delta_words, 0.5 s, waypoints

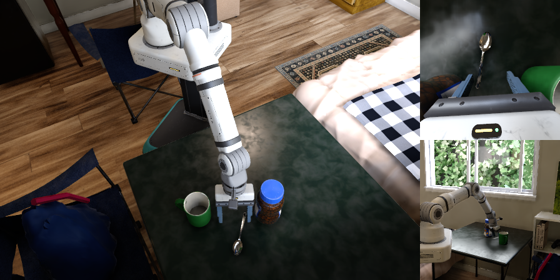R 23 882 361, 0 94 -34, -100 0 -1, 76. Camera 1610, -5 80 60, 100 6 0

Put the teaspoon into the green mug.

R right 2 down 18 near 1 tipaway 0
